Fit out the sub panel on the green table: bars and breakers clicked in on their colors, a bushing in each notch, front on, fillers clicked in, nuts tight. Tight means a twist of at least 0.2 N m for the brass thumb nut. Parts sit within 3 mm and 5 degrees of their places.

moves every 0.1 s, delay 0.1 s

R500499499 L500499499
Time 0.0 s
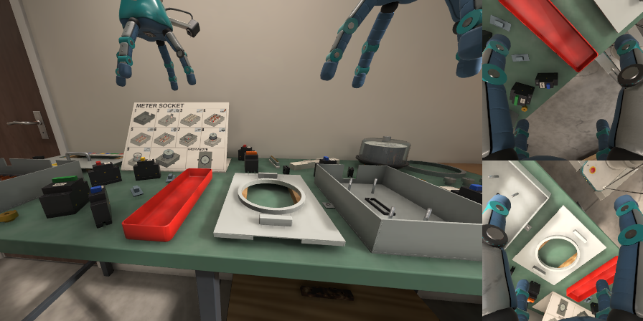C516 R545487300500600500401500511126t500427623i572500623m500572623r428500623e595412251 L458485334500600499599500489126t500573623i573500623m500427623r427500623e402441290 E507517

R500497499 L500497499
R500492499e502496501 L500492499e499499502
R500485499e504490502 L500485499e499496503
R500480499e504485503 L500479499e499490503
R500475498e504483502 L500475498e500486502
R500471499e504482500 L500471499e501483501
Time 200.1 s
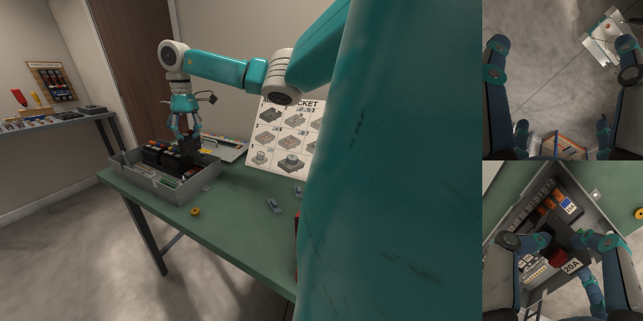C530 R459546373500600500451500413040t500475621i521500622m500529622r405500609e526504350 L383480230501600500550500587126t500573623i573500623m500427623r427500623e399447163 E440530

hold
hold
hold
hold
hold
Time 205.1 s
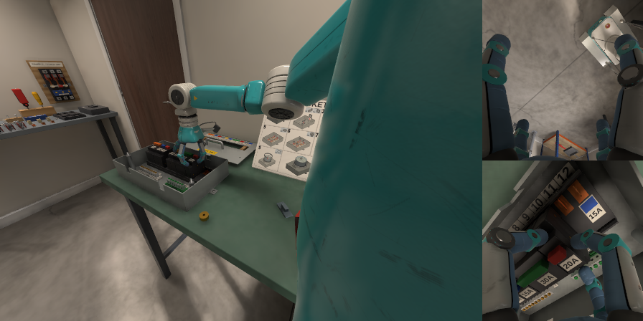C530 R459570375500600500452500412052t500471621i521500622m500536622r404500608e525512346 L383480230501600500550500587126t500573623i573500623m500427623r427500623e399447163 E440530

R501490501t500505498r494500494
R501482501t500506498r499500499
R500477499t500503499r503500503
R501478499t500496503i500500501m500500501r503500503
R501486500t500492504
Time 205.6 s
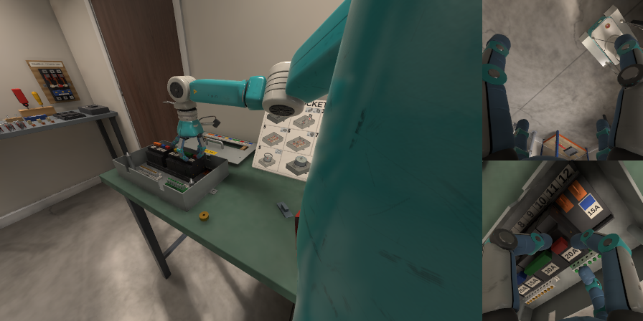C530 R459564375500600500451500413046t500476618i521500622m500536622r400500604e526510347 L383480230501600500550500587126t500573623i573500623m500427623r427500623e399447163 E440530

R501494500t500492504i499500501
Rt500495502m500500501
hold
hold
Rt500499500 B497500500
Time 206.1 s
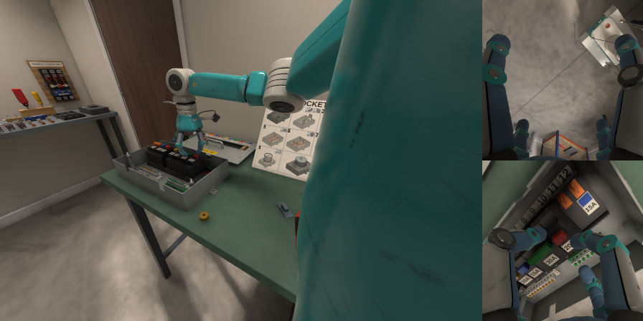C530 R459561375500600500451500413055t500468623i520500623m500537623r404500609e526508348 L383480230501600500550500587126t500573623i573500623m500427623r427500623e399447163 E440530

B491500500
B484500500
B477500500
B470500501
B464500501
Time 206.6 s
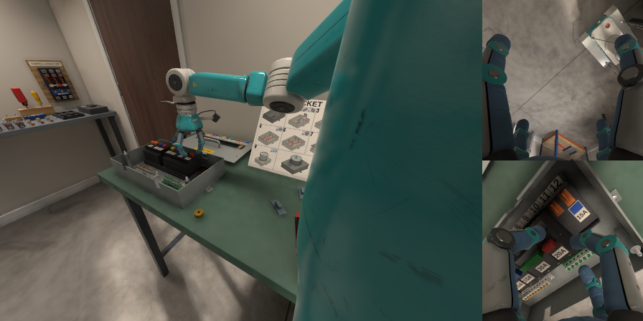C530 R459561375500600500451500413056t500467623i520500623m500536623r404500609e528508347 L383480230501600500550500587126t500573623i573500623m500427623r427500623e400447162 E440530

B459500501
B453500501
B447500501
B442500501
B438500502
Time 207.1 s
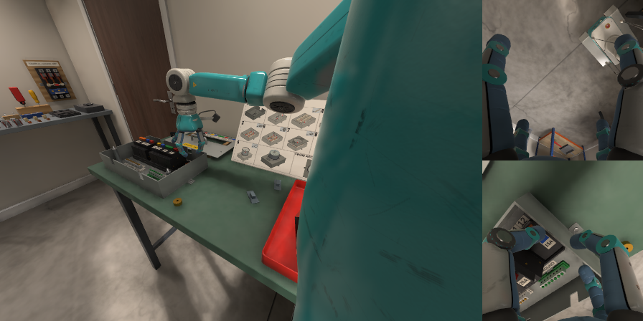C530 R460561375500600500451500413056t500467623i520500623m500536623r404500609e527508348 L383480230501600500550500587126t500573623i573500623m500427623r427500623e399447162 E440530

B435500502
B432500502
B430500502
B428500502
B427500502
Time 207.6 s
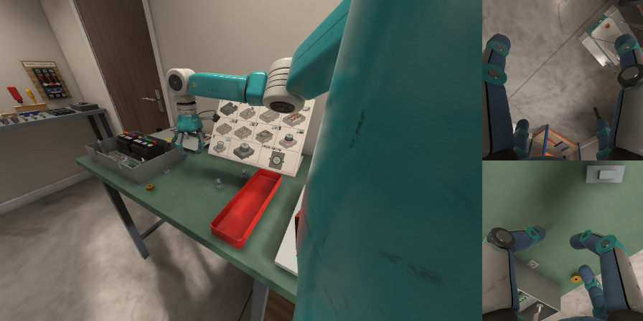C530 R459561375500600500451500413056t500467623i520500623m500536623r404500608e530508346 L383480230501600500550500587126t500573623i573500623m500427623r427500623e402447161 E440530

B427500502
B427500502
B428500502
B430500501
B432500501
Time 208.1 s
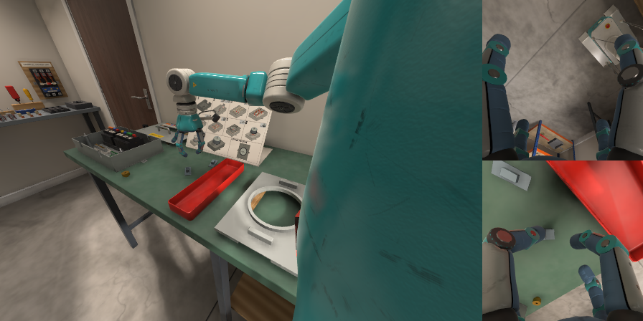C530 R459561375500600500451500413056t500467623i520500623m500536623r403500608e526508348 L383479230501600500550500587126t500573623i573500623m500427623r427500623e399447163 E440530

B435500502
B438500502
B442500502
B447500502
B452500502
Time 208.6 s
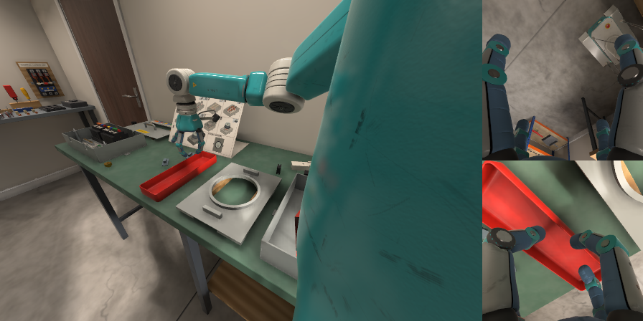C530 R459561375500600500451500413056t500467623i520500623m500536623r403500608e528508347 L383479230501600500550500587126t500573623i573500623m500427623r427500623e401447162 E440530

B457500502
B463500502
B470500501
B477500501
B483500501
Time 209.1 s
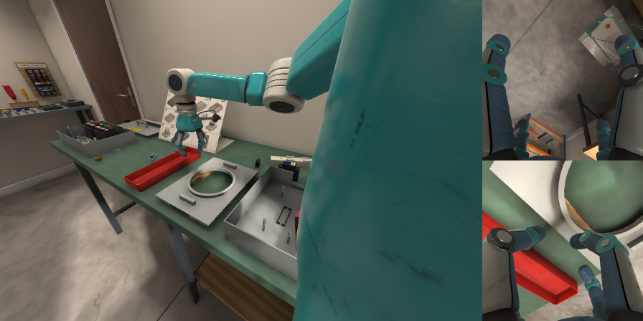C530 R459561375500600500451500413056t500467623i520500623m500536623r403500608e527508348 L383479230501600500550500587126t500573623i573500623m500427623r427500623e399447163 E440530

B490500501
hold
hold
hold
hold
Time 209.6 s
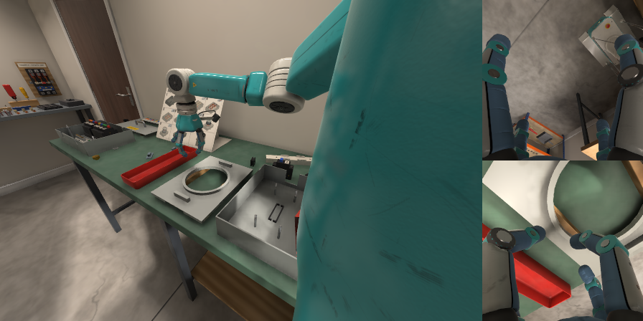C530 R459561375500600500451500413056t500467623i520500623m500536623r403500608e527508348 L383480230501600500550500587126t500573623i573500623m500427623r427500623e399447163 E440530

hold
R515498500499507500500t500497500i516500500r530500515
R530499500499515500500r536500515
R545499501498522501500
R552498501498526501500r519500503
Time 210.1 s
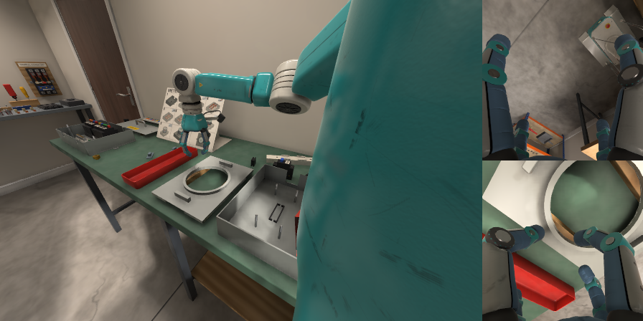C530 R468561375500600499439499421058t500465623i531500623m500536623r429500622e538510349 L383480230501600500550500587126t500573623i573500623m500427623r427500623e399447163 E440530

R556498500497527500500r514500500
R555499500497527499500r513500500
R554499501497527499500r513500500
R554499501497528500500r513500500e548500489
R555499501497528499500r513500500e547500486
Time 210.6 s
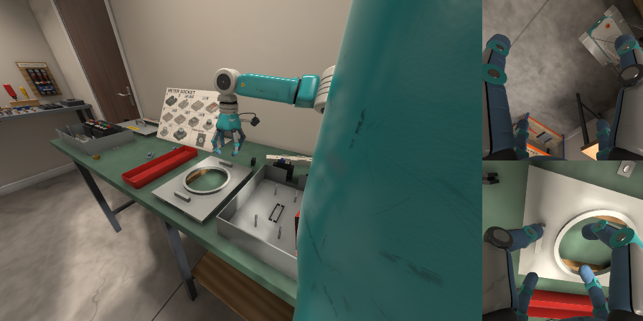C530 R496561376498600495408496461059t500464623i536500623m500536623r450500623e566511346 L383480230501600500550500587126t500573623i573500623m500427623r427500623e399447163 E440530

R555499500497527499500r508500500
R555499500497527499500t500507499i491500498m500490498r507500500
R555499501496527498500t500499500i501500500m500499500r503500500
R555499501496527498500t500499500m500501500r504500500
R552500501497526498500
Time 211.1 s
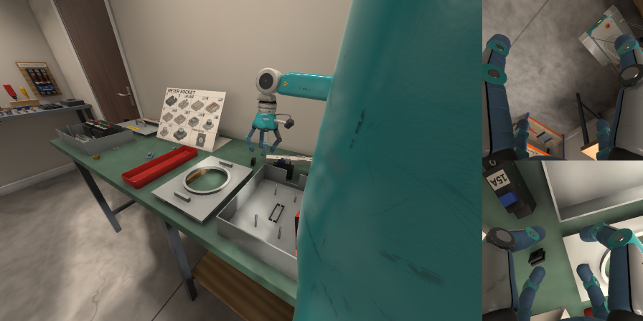C530 R526561376496599491401497511052t500466623i533500622m500532622r462500623e588508337 L383479230501600500550500587126t500573623i573500623m500427623r427500623e398447163 E440530

R541503500498520498500
R527506500498514498500
R513504500499507499500
R504501500
hold
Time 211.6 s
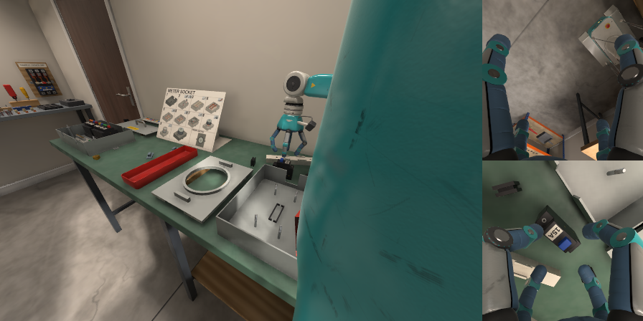C530 R541563376496599489408500538058t500464623i536500623m500536623r464500623e596507332 L383479230501600500550500587126t500573623i573500623m500427623r427500623e398447163 E440530

hold
hold
R500507499500500500500
R499516499500501500500
R499519499
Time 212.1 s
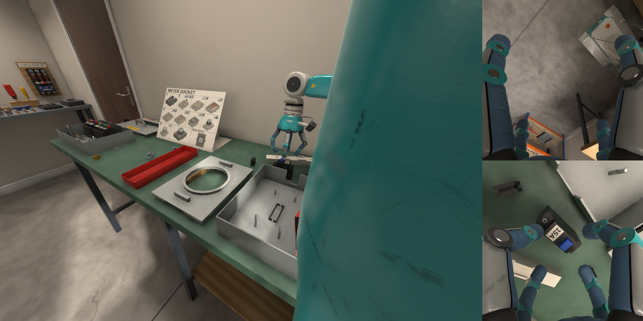C530 R541565376496599489408500538058t500464623i536500623m500536623r464500623e595509331 L383479230501600500550500587126t500573623i573500623m500427623r427500623e398447163 E440530

R500518500
R501516500
R500513499
R500507499
hold
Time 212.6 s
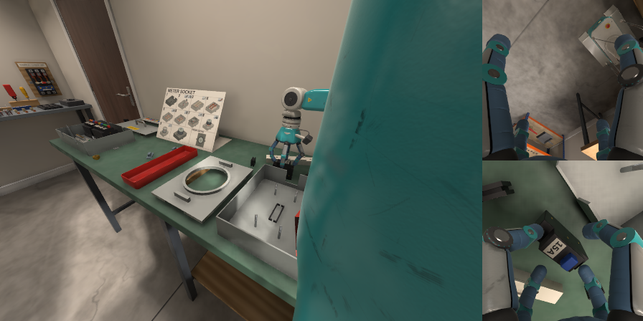C530 R541574376496599489408500539058t500464623i536500623m500536623r464500623e594512330 L383479230501600500550500587126t500573623i573500623m500427623r427500623e398447163 E440530

R501499500
hold
Rt500503500i496500500m500496500r504500500
Rt500504500r505500500
Ri496500500m500495500
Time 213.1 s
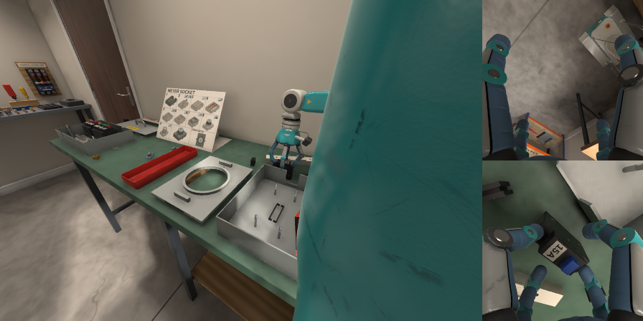C530 R541574376496599489408500539056t500465623i535500623m500535623r465500623e594512330 L383479230501600500550500587126t500573623i573500623m500427623r427500623e398447163 E440530

Rt500504500i496500500m500496500r505500500
Rt500504500i496500500m500496500r504500500
Rt500504500i496500500m500496500r504500500
Rt500504500i496500500m500501500r504500500
R500499500t500499500i496500500m500501500r504500500
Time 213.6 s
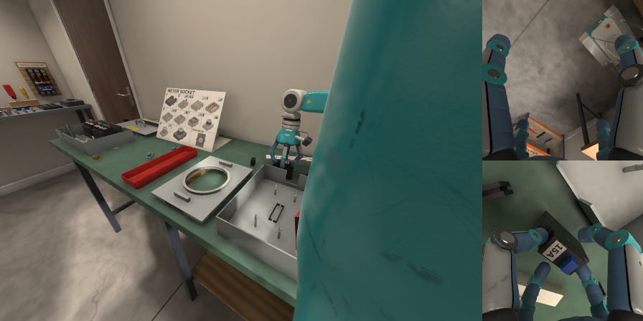C530 R541574376496599489408500539046t500471623i530500623m500530623r471500623e594512330 L383479230501600500550500587126t500573623i573500623m500427623r427500623e398447163 E440530

Ri496500500r504500500
Ri496500500r504500500
Ri496500500r504500500
Ri496500500r504500500
Ri496500500r504500500
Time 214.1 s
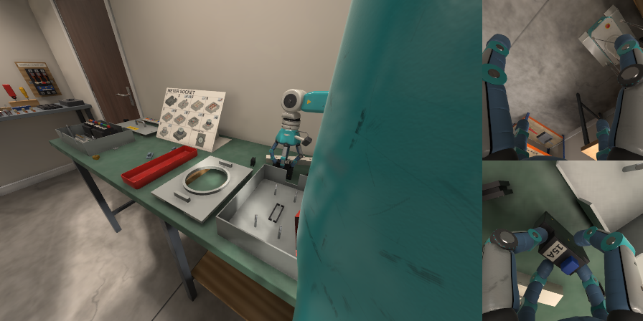C530 R541575376496599489408500539048t500470623i524500623m500531623r477500623e593512330 L383479230501600500550500587126t500573623i573500623m500427623r427500623e398447163 E440530

Ri496500500r504500500
Ri496500500r504500500
Ri496500500r505500500
Ri496500500r505500500
Ri496500500r505500500
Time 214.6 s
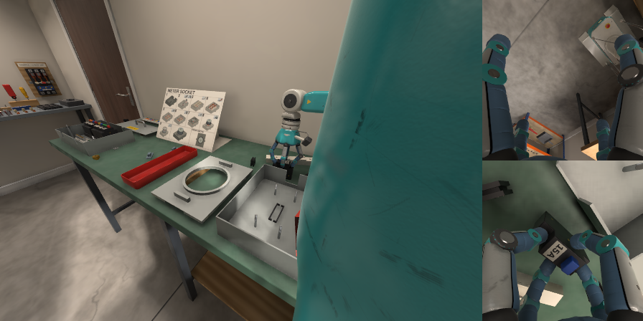C530 R541575376496599489408500539048t500470623i519500623m500532623r482500623e593512330 L383479230501600500550500587126t500573623i573500623m500427623r427500623e398447163 E440530

Ri499500500r501500500
Rt500517494i477500487m500475490r524500486
Rt500533482i459500464m500455470r540500463
Rt500540470i454500444m500449452r546500442
R500496499r545500444
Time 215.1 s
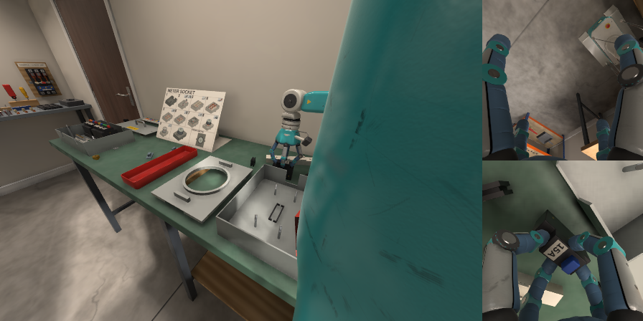C530 R541575376496599489408500539041t500473622i516500622m500528622r485500622e593512330 L383479230501600500550500587126t500573623i573500623m500427623r427500623e398447163 E440530

R500484499i455500447m500451454r544500445e502498500
R501470500t500537472
R500457500
R498450500500498500500
R490454500500490500500
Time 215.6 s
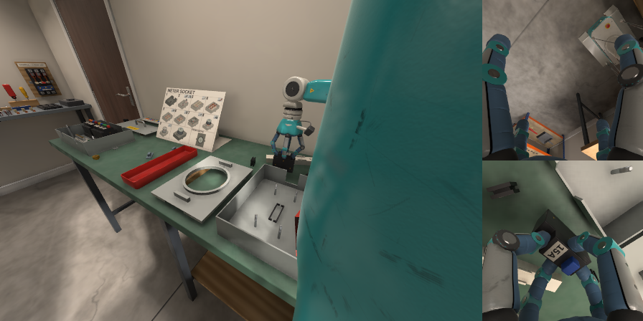C530 R540561376496599489408500538040t500474621i516500622m500528622r485500622e596506333 L383479230501600500550500587126t500573623i573500623m500427623r427500623e398447163 E440530

R482464500500479500500 L500499499
R475476501500465500500
R471487501500454500500
R467494501500449500500e473482524
R465497501500448500500e470484523
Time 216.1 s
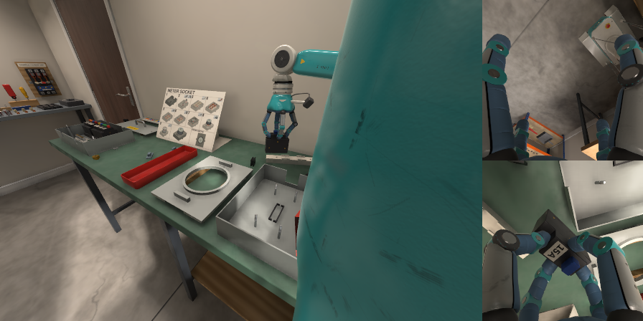C530 R529547376503599488402500481040t500474621i516500621m500528622r485500622e586496344 L383479230501600500550500587126t500573623i573500623m500427623r427500623e398447163 E440530

R465498502500448501500e468493519
R464498501500448501500e467501515
R464498501501448501500e468503512
R465498501501448500500e468504510
R465498501501448500500
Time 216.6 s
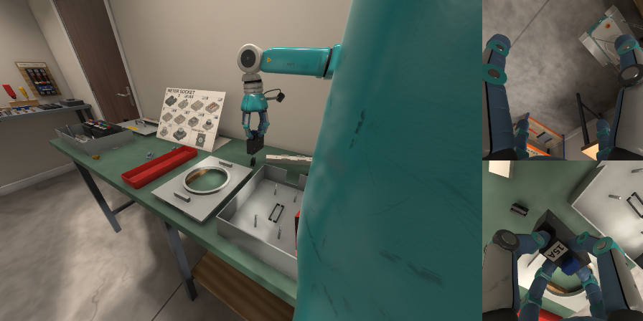C530 R510547378511599495460500408040t500474621i516500621m500528622r485500622e568496352 L383480230501600500550500587126t500573623i573500623m500427623r427500623e398447163 E440530

R464497501500448501500
R465497500500448501500
R465498500501448500500
R465498500501448500500
R465498501501448501500
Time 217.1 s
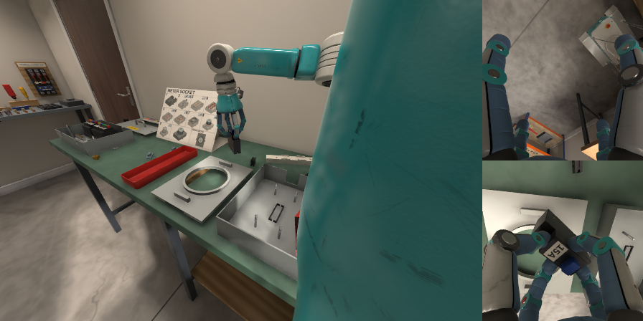C530 R490547379511599506552500415040t500474621i516500621m500528622r485500622e552495355 L383479230501600500550500587126t500573623i573500623m500427623r427500623e398447163 E440530

R465498501500447501500
R466497501500447500500
R466497501501448500500i456500449r544500446
R465498501501448501500e476501499
R465498501500448501500e475501498
